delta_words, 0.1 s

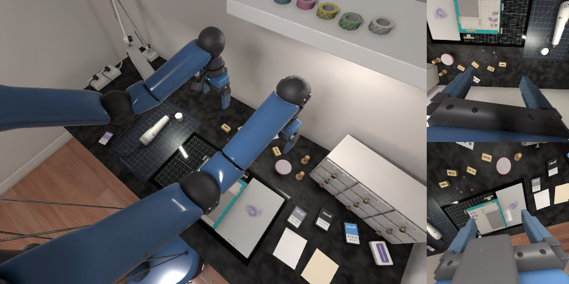R 164 601 334, 0 100 0, 68 0 -73, 94. L -27 585 508, 0 100 0, -68 0 73, 94. Camera 985, -5 88 48, 100 6 0

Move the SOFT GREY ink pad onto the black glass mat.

R right 0 close 18 L right 0 close 18
